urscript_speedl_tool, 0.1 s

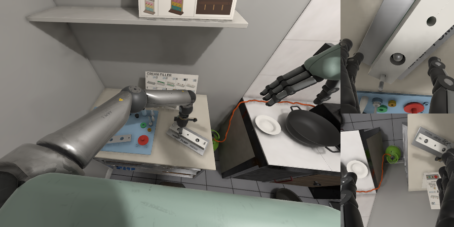R 376 249 244, 0 100 0, -99 0 10, 126, tips 0 -75 145, 23 74 147, 0 74 147, -23 74 147. L 67 724 406, -9 100 1, -6 0 -100, 106, tips 0 61 150, 23 -74 147, 0 -62 150, -23 -74 147. Base. Camera 1609, 0 80 60, 100 0 0

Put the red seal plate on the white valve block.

speedl(in_tool([0.000, 0.000, 0.000, 0.00, 0.00, 0.00]), a=5) # right
rq_move(0) # right
set_thumb([0.000, 0.000, 0.000]) # right
set_index([0.000, 0.000, 0.000]) # right
set_middle([0.000, 0.000, 0.000]) # right
set_ring([0.000, 0.000, 0.000]) # right
speedl(in_tool([0.000, 0.000, 0.000, 0.00, 0.00, 0.00]), a=5) # left
rq_move(0) # left
set_thumb([0.000, 0.000, 0.000]) # left
set_index([0.000, 0.000, 0.000]) # left
set_middle([0.000, -0.027, -0.010]) # left
set_ring([0.000, 0.000, 0.000]) # left
set_base([0.000, 0.000, 0.00])
